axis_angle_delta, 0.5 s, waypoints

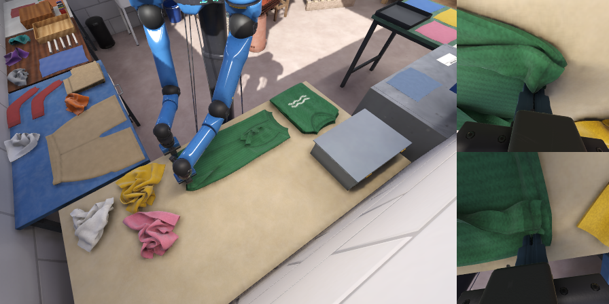R 494 -60 822, 1 0 -100, 77 -64 1, 3. L 601 63 822, -16 -20 -97, 77 -64 1, 6. Base. Camera 936 454 1792, -48 -21 -85, -31 95 -6

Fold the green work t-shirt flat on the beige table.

right position: 0.0 0.4 4.3; rotation: -0.24 -0.97 0.00 3.1; gripper: 0.5
left position: -0.2 0.4 4.5; gripper: 0.8
base: 0.0 0.0 0.0
